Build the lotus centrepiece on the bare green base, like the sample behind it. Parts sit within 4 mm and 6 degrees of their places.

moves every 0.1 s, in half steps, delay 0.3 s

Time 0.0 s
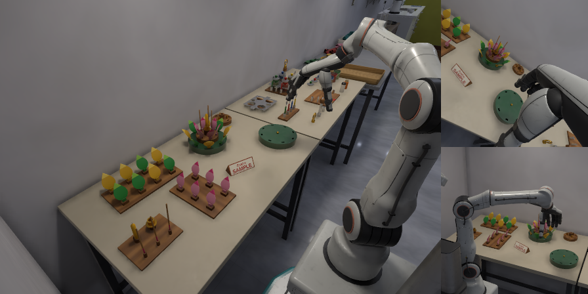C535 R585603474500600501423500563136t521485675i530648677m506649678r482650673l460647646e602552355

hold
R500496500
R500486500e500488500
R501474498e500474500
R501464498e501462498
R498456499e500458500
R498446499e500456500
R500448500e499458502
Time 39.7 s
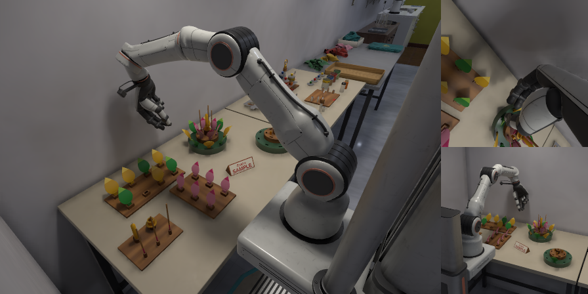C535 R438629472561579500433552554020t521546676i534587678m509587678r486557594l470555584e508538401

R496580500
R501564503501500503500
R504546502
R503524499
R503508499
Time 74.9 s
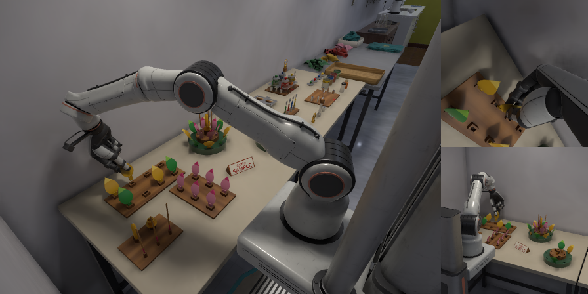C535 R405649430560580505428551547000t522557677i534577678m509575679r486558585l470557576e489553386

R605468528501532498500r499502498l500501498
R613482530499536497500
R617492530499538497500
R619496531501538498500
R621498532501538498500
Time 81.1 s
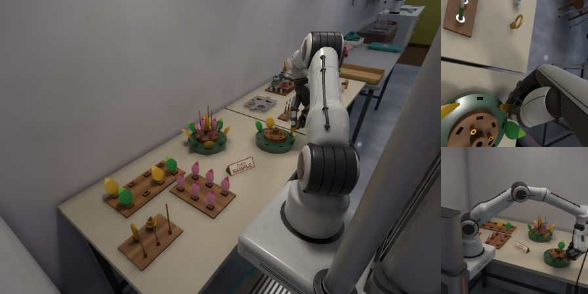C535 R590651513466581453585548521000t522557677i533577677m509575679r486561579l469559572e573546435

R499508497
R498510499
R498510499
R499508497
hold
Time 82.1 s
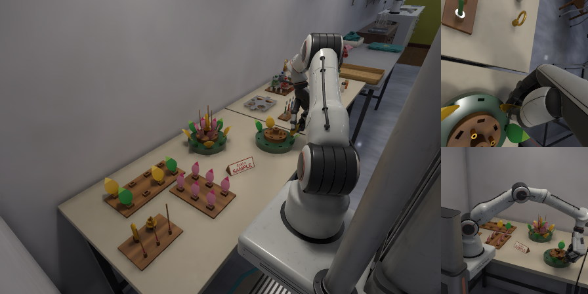C535 R590655513466581453585548521000t521557677i533577677m509575679r486561579l469559572e573547436

hold
Rt500511496i500496499
R501498498t500505498i500498499m500497498
Rt500499500i499500500m500501500
Rt500499500i499501500
R501498498t500499500i500502500m500502500
Rt500498500i500503500m500502500
Rt500496500i500504500m500504500
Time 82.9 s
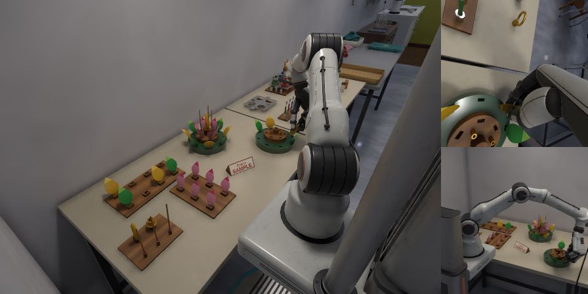C535 R590655513466581453585548521000t521555677i533577677m509576679r486561579l469559572e573547436

Rt500493500i500507501m500508500r500498506l501498505
Ri501505500m500507499r500498505l500498504
Ri501502500r500497509l501497508
Rt500499500r500499505l500499504
R501498498
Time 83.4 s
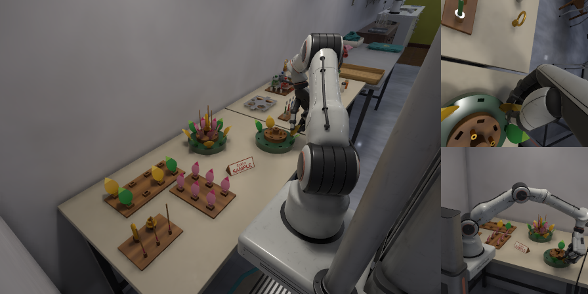C535 R590656513466581453585548521012t521550677i533584678m509583679r486559582l469558574e573547436

Rr500500503l500500502
R504498497m500499500r500500503l501500502
Rl501500502
Rr500500503l501500502
Rl500500502
Rr500499502l500500502
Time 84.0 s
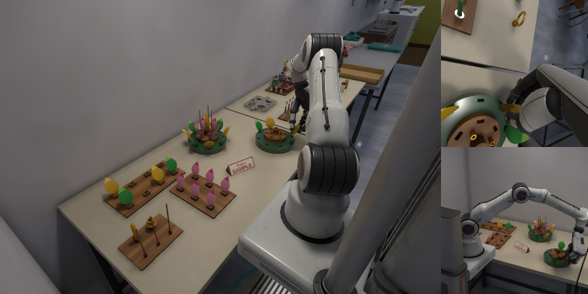C535 R590655513466581453585548521016t521548677i534584678m509585678r486558590l469556581e573548436

R505490498l500499502
R513478500
R524466501
R533458502
R523444499500498500500
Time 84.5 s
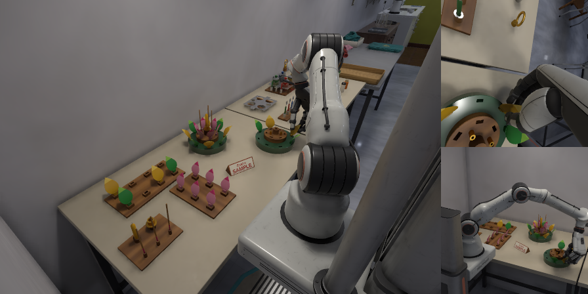C535 R591655513466581453585548521015t521548677i534584678m509584678r486557593l469556584e574547436

R503430495500494500500i500501500m500501500
R466428482502486501500t500498499i500503500m500503500
R431444468502476501500
R404464459502470501500t500498500
R395478456502468501500
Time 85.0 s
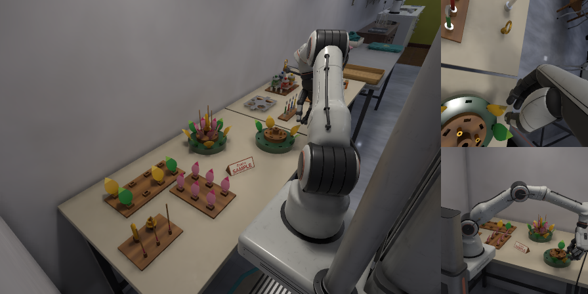C535 R596642513467582453585548523015t521548677i534584678m509585678r486557593l469555585e575544433

R389490453501466503500
R389496453501466503500
R387498452503466504500
R387496452503466504500
R388496450502468505500
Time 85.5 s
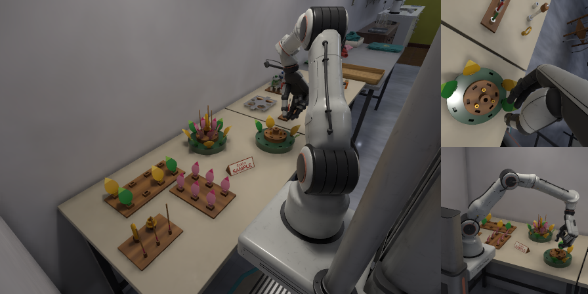C535 R573633503479583447575548546020t521545677i534587678m509587678r486557593l469555585e564528420

R387498452502468505500
R387498452502466505500
R387498452500466504500
R388498450500468504500
R387498449502468505500
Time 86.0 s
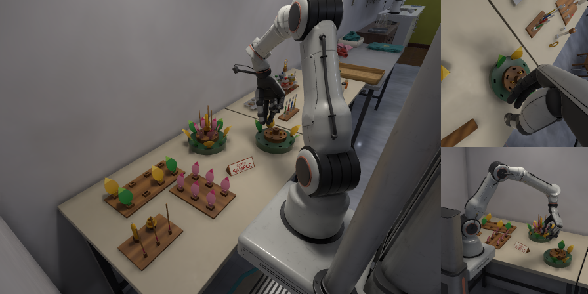C535 R543633490495583445555548568020t521545677i534587678m509587678r486557593l469555585e553520408

R388498450501466507500
R387498452499466506500
R387498452499466506500
R387498452499468506500
R388498450499468506500
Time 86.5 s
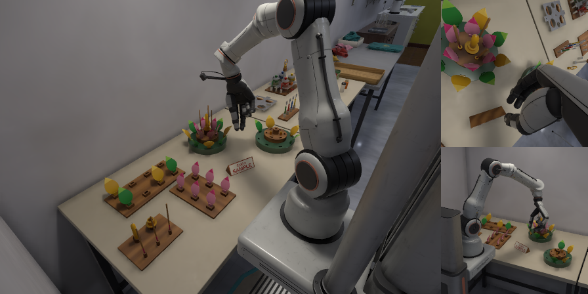C535 R513633476511584447529549583020t521545677i534587678m509587678r486557593l469555585e544517399

R388498450499468506500
R390498451499468506500
R390498451499466506500
R390498451499466506500
R388498450497468505500
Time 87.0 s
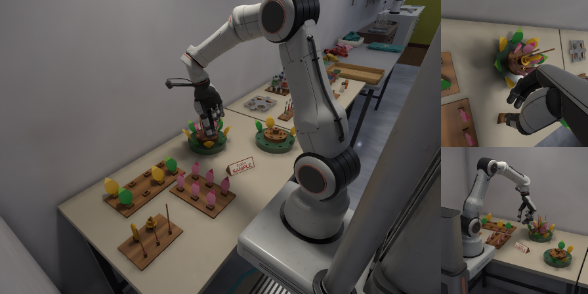C535 R484633463525584452500549587020t521545677i534587678m509587678r486557593l469555585e535518395

R388498450497468505500
R388500450497466505500
R390498451496466507500
R389498453496468507500
R391500454497468505500
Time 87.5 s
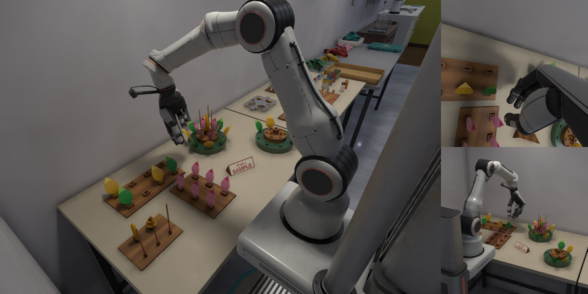C535 R454633450537585461471550581020t521545677i534587678m509587678r486557593l469555585e522523393

R394504453497468505500
R397512455497470505500
R403522458497470505500
R414540461497474505500
R430554470497480505500
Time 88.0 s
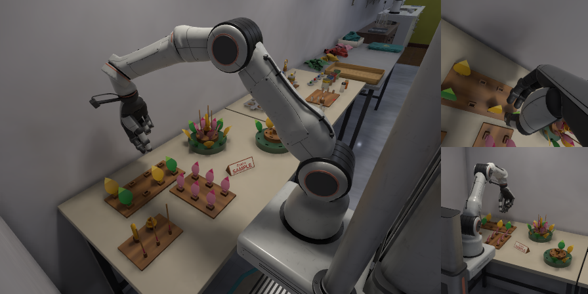C535 R425633437545585472445551566020t521545677i534587678m509587678r486557593l469555585e507534391

R450568478495486504500
R468574488498490504500
R486566497
R497550501
R502530505
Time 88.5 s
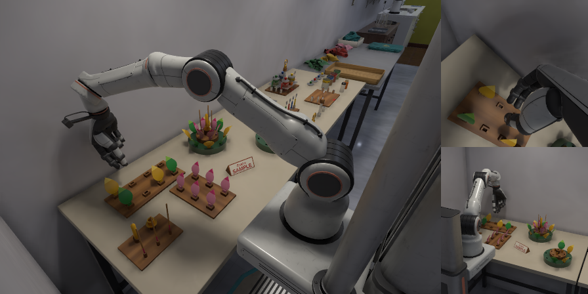C535 R403645427549585481431551551020t521546677i534587678m509587678r486557593l469555585e492550391

hold
hold
hold
hold
hold
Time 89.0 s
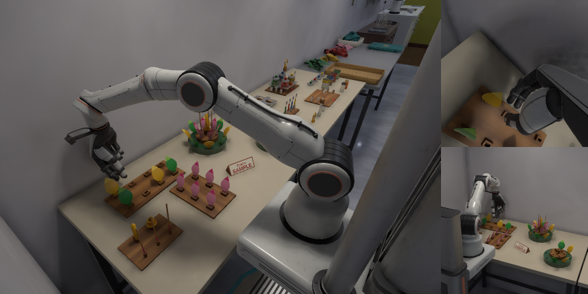C535 R401657427549585482429551549020t521546677i534587678m509587678r486557593l469555585e489556391

R504498502
R505498503
hold
hold
hold
R494498486
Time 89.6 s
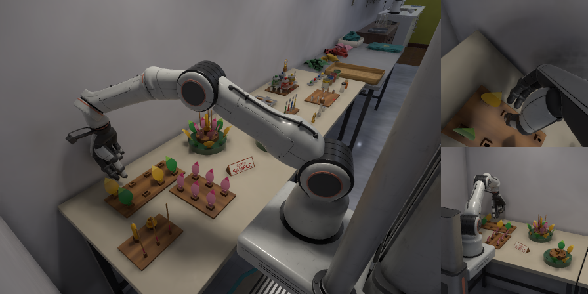C535 R401657427548586482429550550020t521546677i534587678m509587678r486557593l469555585e489555391

R485500469
R479502458500498500500
R478502457t500503500i500499500m500497500
R480502460t500506500i500496500m500495500
R484502471
R493502483t500505500i500496500m500495500
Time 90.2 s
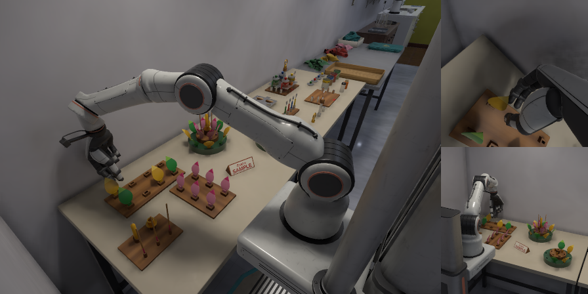C535 R398657422548586482429550549020t521546677i534587678m509587678r486557593l469555585e488557389

R498498495t500505500i500496500m500495500
Ri500496500m500495500
Rt500505500i500496500m500495500
Rt500500499i500496500m500495500
Ri500496500
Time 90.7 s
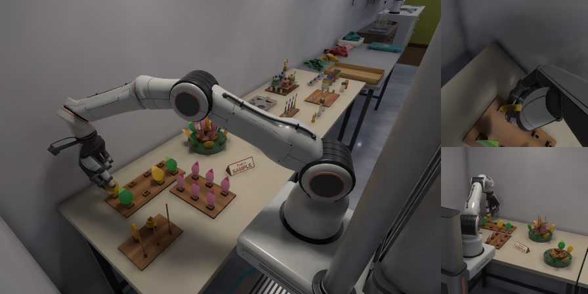C535 R394658415549586482429550549007t521553677i534582678m509580678r486557593l469555585e485560386

Ri500496500m500500499
Rm499499499
Rt500506499i499500500m499497499l501500499
Rt501510497i499498498m499494498r500500496l501501496
R504494500t501513496i499496498m500493497
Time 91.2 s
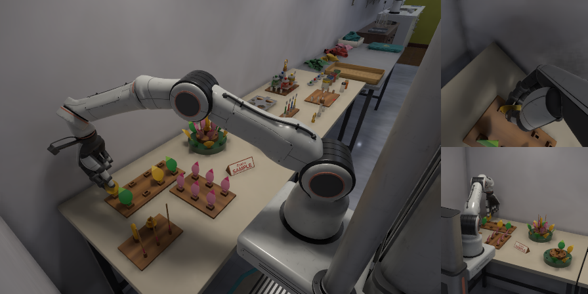C535 R394658415549586482429550549001t521553676i534576678m509575678r486557593l469555585e485560386

R504482500i499496498r500500496l501501496
R502466501t501510497r500500496l501501496
R502450501r500500496
R505438503r500501496l500501497
R521424511500498500500r500501496l500501497
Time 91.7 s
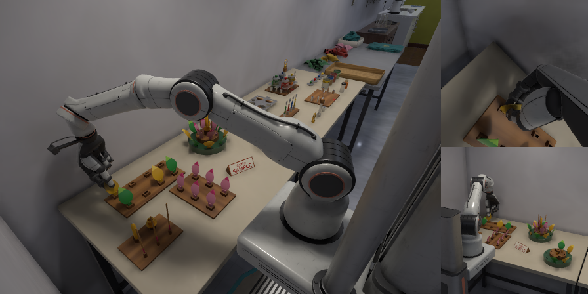C535 R394657415549586482429551549000t522556676i534576677m509574678r486557590l470556581e486559386

R542418524500494500500
R565430539500490500500r499501496l500501497
R585450549500488500500
R599470557500486500500
R604484560500484500500t500510497m499494497r500502498l500501498
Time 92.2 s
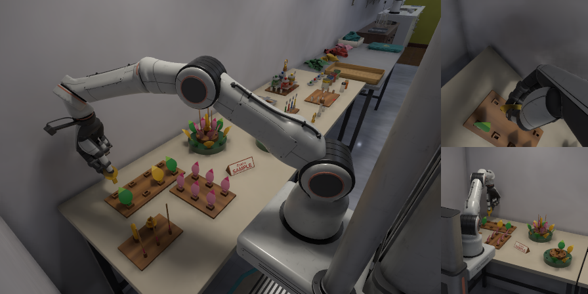C535 R398640418548586483428550548000t522555676i533576677m509574678r487557584l470558575e491549386

R605492562500484500500
R607496563500484500500
R609498564502484501500r499502499
R610498562502484501500
R607496563500484500500
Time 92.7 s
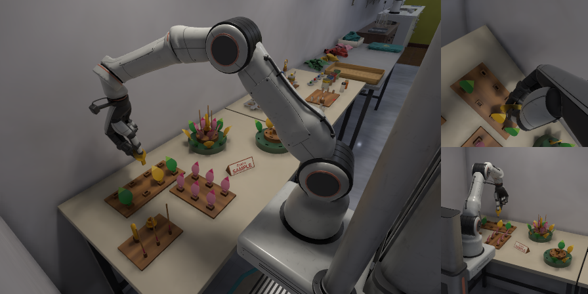C535 R426633435549587491421549537000t521555676i533576677m509574678r486559580l469560572e513528389

R609496564500484500500
R609498564500484500500
R610498562500484500500
R607498563500484500500
R607498563502484501500
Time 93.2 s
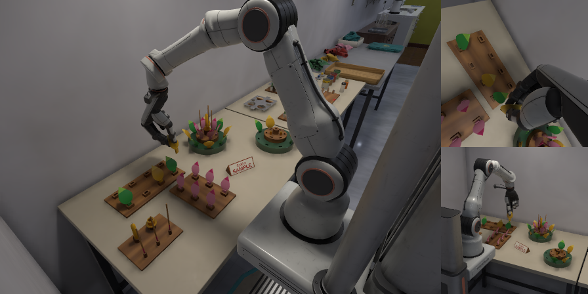C535 R452633451548588499416547526000t521555676i533576677m509574678r485561579l469560572e526520391

R607498563502484501500
R608498561501484498500
R606498560501484498500
R608498561500484500500
R607498563500484500500
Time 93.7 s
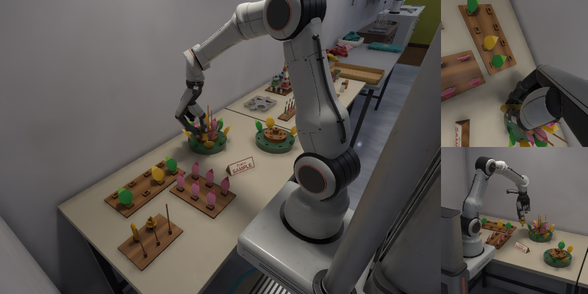C535 R481633469546588507412545513000t521555676i533576677m509574678r485561579l469560572e539516393

R607500563500484500500
R604502560500484500500
R601506558500484500500
R595516555501484498500
R587530550501486498500
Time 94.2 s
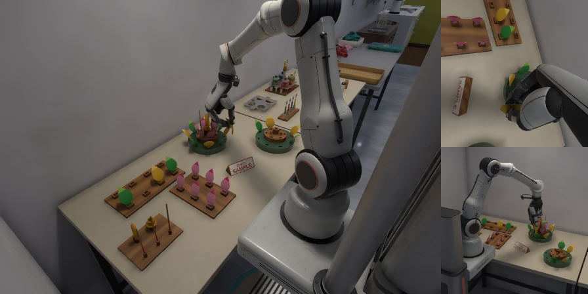C535 R509633487544589513410544499000t521555676i533576677m509574678r485561579l469560572e548516398

R570546539501490498500
R549558528501494498500
R525554513501496498500
R508542502
R501522498t499510497i500497499m499493496
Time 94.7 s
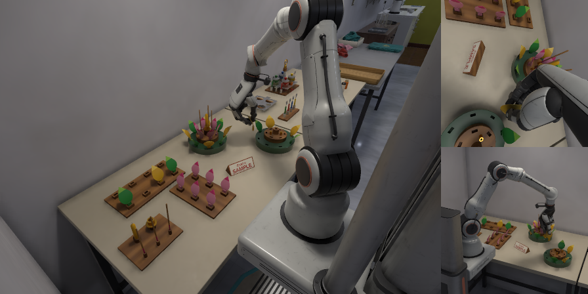C535 R533640502541589519411543487000t521555676i533576677m509574678r485561579l469560572e554521409

R499506497
R499498497502500501500
hold
hold
hold
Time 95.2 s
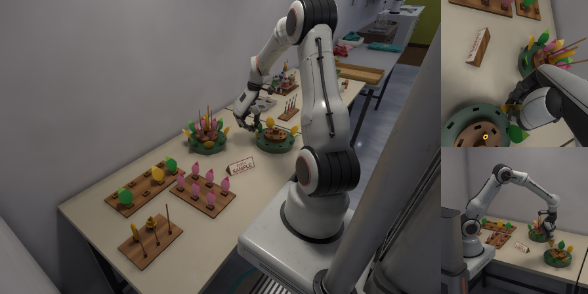C535 R537649504541589520411544486000t521555676i534576677m509574677r485561579l469560572e554524414

hold
R497498496
R498498495
hold
hold
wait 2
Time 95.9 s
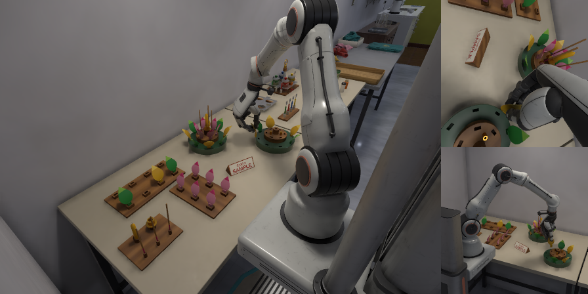C535 R536649504541589520411544486000t521555676i534576677m508574677r485561579l469560572e554524413

R505498498496498498500
R508500497496496495500
R510500498496496495500
R508500497496496495500
R510500498496496495500
R508500497496496495500
R508500497496496495500
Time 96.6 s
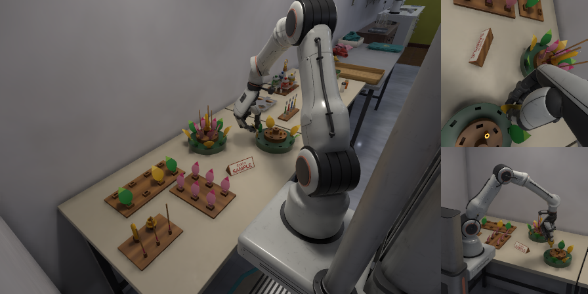C535 R538649504542589519412545483000t521555676i534576677m508574677r485561579l469560572e554525415

R508502497
R503504499
R502504501
R500506500
R500506500
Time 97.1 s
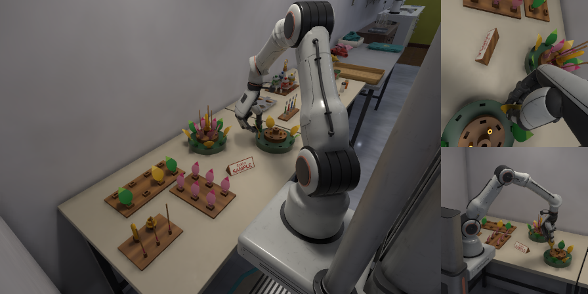C535 R540650503545588517415548478000t521555676i534576677m508574677r485561579l469560572e554527417

R500506500
R499506502
R500506500
R501506498
R502508496
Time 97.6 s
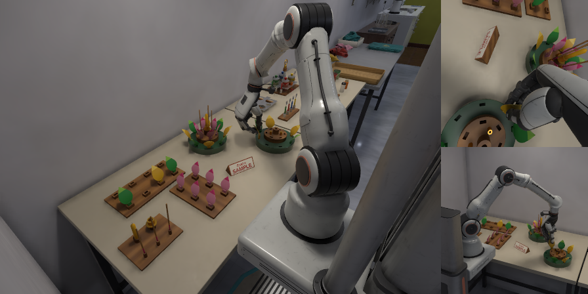C535 R540652504545588517415548478000t521555676i534576677m508574677r485561579l469560572e554528418

R500510496
R499510497
R499506497
hold
hold
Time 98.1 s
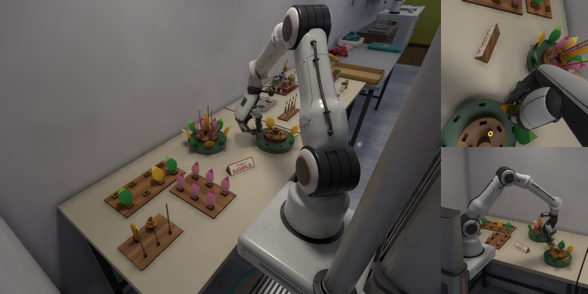C535 R540655504545588517415548478000t521555676i534576677m508574677r485561579l469560572e553529419

Rt499505498i499498499m500496498
Rt500501500i500499500m500499500
Rt500499500i500501500m500501500
R498498499t500499500i500502500m500502500
Rt500498500i500503500m500503500
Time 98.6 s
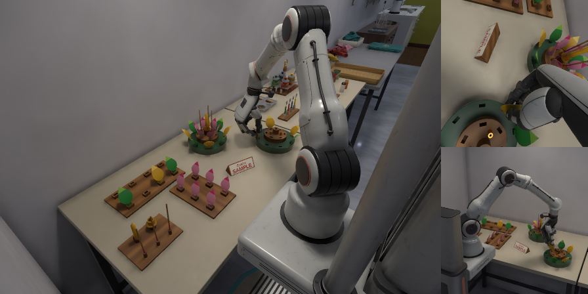C535 R540656504545588517415548478000t521555676i534576677m509574677r485561579l469560572e553529419

Rt500498500i500503500m500503500
Rt500494500i500505500m500508500r500499502l500499502
Rt500496500i500505500r500497509l501497508
Rr500499507l501498505
Rm500502500r500499504l502496505
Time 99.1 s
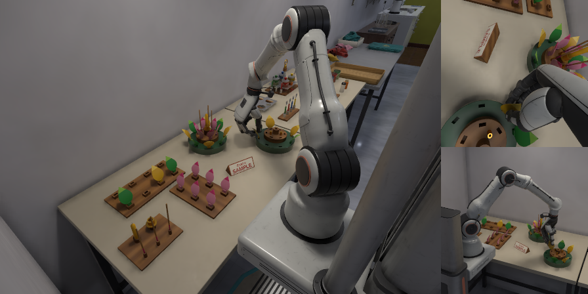C535 R540656504545588517415548478005t521552676i534579677m509577677r485561579l469560572e553529419

Rr500500503l501499506
R499498497
Rr500500503
R499498497r500500503l500500502
Rr500500503
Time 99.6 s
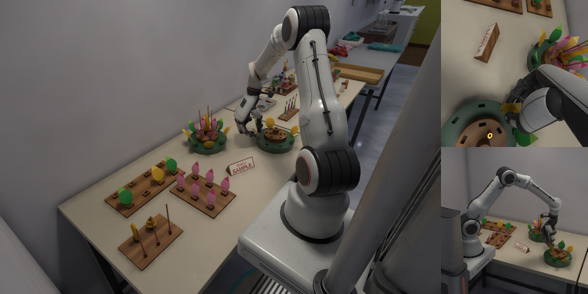C535 R540656504545588517415548478014t521548676i534584677m509584677r486558588l470555581e553529419

hold
Rr500499502
R496492498
R488482496
R478472495r500500501
R470462493
